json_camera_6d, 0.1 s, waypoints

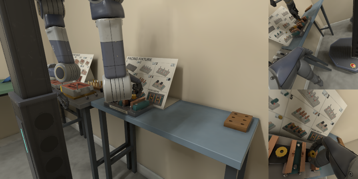R -4 30 909, 5 95 30, 92 -16 36, 22, tips 15 28 124, 23 64 125, 6 66 125, -10 43 56, -22 42 51. L -464 106 962, 4 95 30, -100 4 1, 96, tips 15 12 123, 21 -106 124, 4 -106 125, -13 -107 122, -28 -104 102. Base. Camera 1203, -4 -95 -30
{"right": {"position": [-0.004, 0.030, 0.909], "rotation": [-0.386, -0.258, 0.886, 0.921, -0.156, 0.356], "gripper": 0.022, "thumb": [0.015, 0.028, 0.124], "index": [0.023, 0.064, 0.125], "middle": [0.006, 0.066, 0.125], "ring": [-0.010, 0.043, 0.056], "little": [-0.022, 0.042, 0.051]}, "left": {"position": [-0.464, 0.106, 0.962], "rotation": [0.006, 0.297, -0.955, -0.999, 0.044, 0.007], "gripper": 0.096, "thumb": [0.015, 0.012, 0.123], "index": [0.021, -0.106, 0.124], "middle": [0.004, -0.106, 0.125], "ring": [-0.013, -0.107, 0.122], "little": [-0.028, -0.104, 0.102]}, "base": [0.000, 0.000, 0.000]}

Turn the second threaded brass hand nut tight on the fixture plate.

{"right": {"position": [-0.006, 0.031, 0.908], "rotation": [-0.593, -0.212, 0.777, 0.804, -0.210, 0.557], "gripper": 0.023, "thumb": [0.015, 0.027, 0.124], "index": [0.023, 0.066, 0.125], "middle": [0.007, 0.067, 0.124], "ring": [-0.010, 0.042, 0.056], "little": [-0.021, 0.041, 0.051]}, "left": {"position": [-0.464, 0.106, 0.962], "rotation": [0.006, 0.298, -0.955, -0.999, 0.043, 0.007], "gripper": 0.096, "thumb": [0.015, 0.012, 0.123], "index": [0.021, -0.106, 0.124], "middle": [0.004, -0.106, 0.125], "ring": [-0.013, -0.107, 0.122], "little": [-0.028, -0.104, 0.102]}, "base": [0.000, 0.000, 0.000]}
